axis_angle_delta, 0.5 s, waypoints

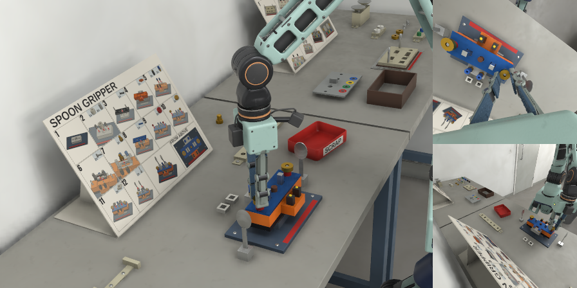R 433 134 111, 0 0 -100, -57 82 0, 25. Base. Camera 122 1139 814, 32 -82 -48, -94 -32 -8

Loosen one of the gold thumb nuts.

position: -0.1 0.0 0.1; rotation: 0.00 0.00 1.00 60.5; gripper: 1.5
base: 0.0 0.0 0.0
